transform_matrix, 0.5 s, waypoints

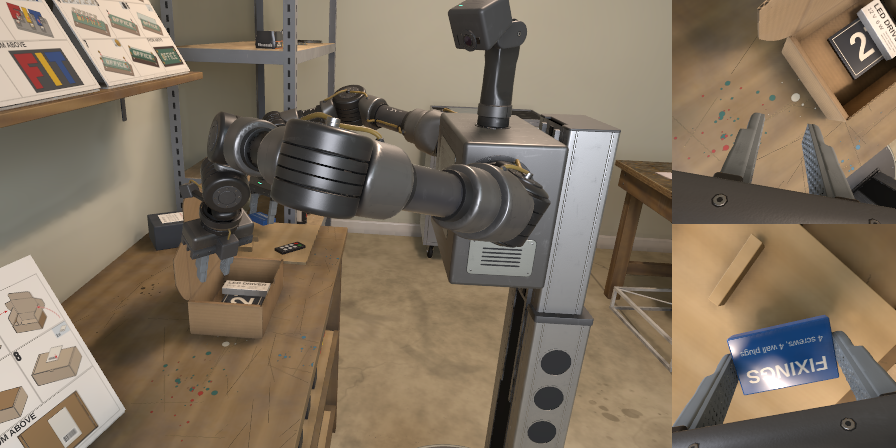R 620 -473 881, 12 13 -98, 76 -65 1, 79. L 564 218 1020, 24 -34 -91, -75 -66 5, 34. Base. Camera 292 1072 1437, 6 -94 -35, -100 -7 3
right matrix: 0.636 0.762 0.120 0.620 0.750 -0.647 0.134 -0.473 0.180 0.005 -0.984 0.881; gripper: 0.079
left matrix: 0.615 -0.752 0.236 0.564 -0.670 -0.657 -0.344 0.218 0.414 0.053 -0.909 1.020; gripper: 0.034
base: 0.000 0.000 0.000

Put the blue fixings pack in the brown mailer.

right matrix: 0.487 0.869 0.085 0.595 0.856 -0.495 0.153 -0.374 0.175 -0.002 -0.985 0.944; gripper: 0.070
left matrix: 0.615 -0.752 0.237 0.564 -0.670 -0.657 -0.345 0.218 0.415 0.053 -0.908 1.020
